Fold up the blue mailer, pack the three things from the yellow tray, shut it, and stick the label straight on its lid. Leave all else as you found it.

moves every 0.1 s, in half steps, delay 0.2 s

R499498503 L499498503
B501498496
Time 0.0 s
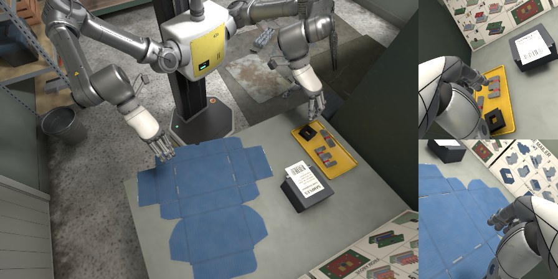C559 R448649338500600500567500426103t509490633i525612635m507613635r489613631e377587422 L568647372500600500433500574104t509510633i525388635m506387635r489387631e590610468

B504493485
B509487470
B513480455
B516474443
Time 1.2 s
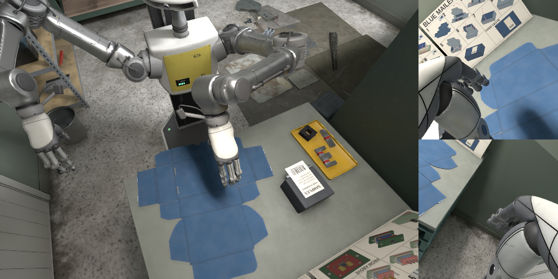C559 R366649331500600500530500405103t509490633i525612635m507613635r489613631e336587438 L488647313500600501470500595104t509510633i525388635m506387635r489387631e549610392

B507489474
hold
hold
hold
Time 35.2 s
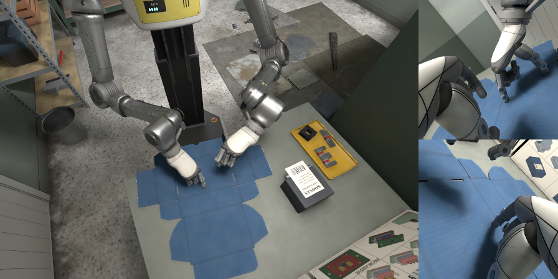C559 R472689324500600499571500429072t509491633i516612634m507547580r489544571e388652398 L508670326475594477568534564031t514482623i516417624m507453580r489456571e559644436

Ri501493502 L584516437e517462448
Ri501492502 L577530445e508468451
Ri501492502 L562544455e496478454
Ri501491502 L537554476
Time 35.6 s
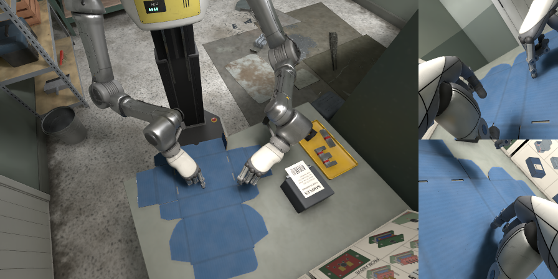C559 R472689324500600499571499429071t509491632i516609635m507547580r489544571e387652398 L525674313474594477568535564031t514482623i516417624m507453580r489456571e564636426

L513552491
Ri501491502 L500542500
Ri501490502 L498526501
L499512503
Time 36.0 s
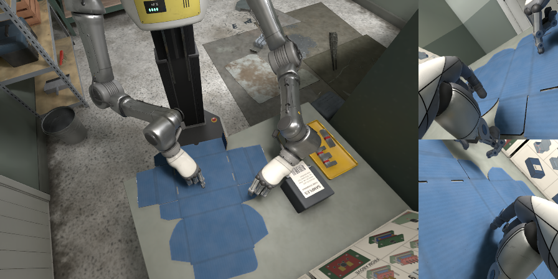C559 R472689324501600499571498429071t509490632i517607635m507547580r489544571e387652398 L530684309474594476568535564031t514482623i516417624m507453580r489456571e561636422

hold
hold
Ri500491502
L498502501
L498512501
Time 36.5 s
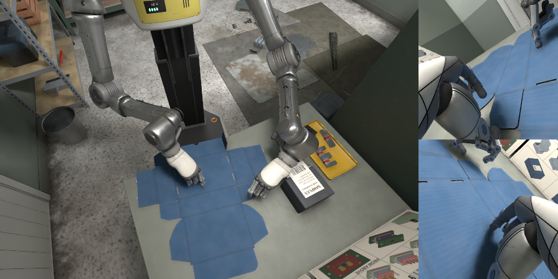C559 R472689324501600498571498429070t509490632i517606636m507547580r489544571e387652398 L530686309475594476568535564031t514482623i516417624m507453580r489456571e561636422

L496520500
L491516500
L487506498
L484502500
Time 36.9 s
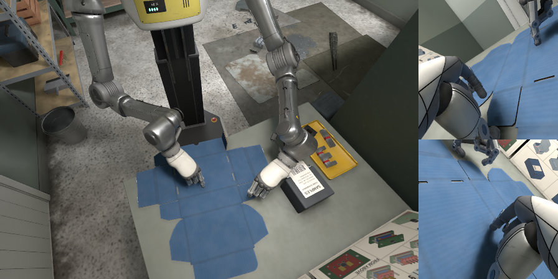C559 R472689324501600498571498429070t509490632i516606636m507547580r489544571e387652398 L530689309475594476568535565030t514482622i516417624m507453580r489456571e559636421

L483500498
L488492499
L491482500
L493472499t500497500
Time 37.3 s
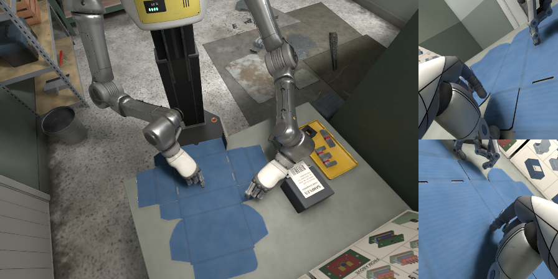C559 R472689324501600498571498429070t509490632i516605636m507547580r489544571e387652398 L528689309475594477568534565032t514483622i516417624m507453580r489456571e559637421

Ri501493501 L488466499
L483460498t501496500
L476458497t501495500
L465458494t501494499
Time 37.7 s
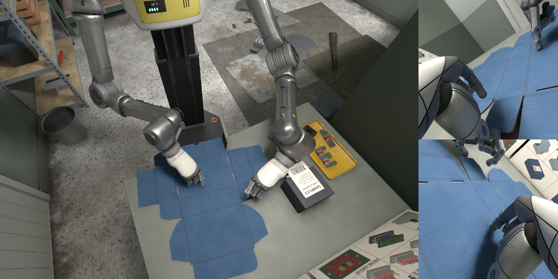C559 R472689324501600498571498429070t509490632i516605636m507547580r489544571e387652398 L527684308475594476568534565034t514485623i516417624m507453580r489456571e560636421

L455462492t501493499
L441472486t501493499
Ri502494502 L429486481t501493500
L421506479t501494501
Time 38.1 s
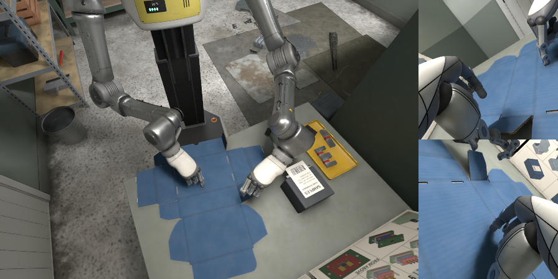C559 R472689324501600498571498429069t509490632i516604636m507547580r489544571e387652398 L521675307476594476568534564032t514483622i516417624m507453580r489456571e559635419

L422528480
L425544483t499502503
Ri502496501 L433544486t499505503
Ri502499500 L452538491t499504501
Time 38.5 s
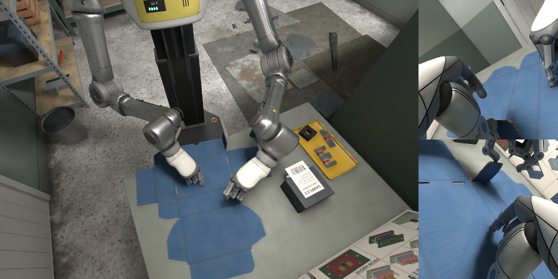C559 R472689324501600498570498429068t509491632i516602637m507547580r489544571e387652398 L506677303475594477569534565025t515476622i516417624m507453580r489456571e550637414

Ri502500500 L469536496t499503501
Ri501501500 L480528497t500503500
Ri501501500 L487520498
Ri501502500 L496508500
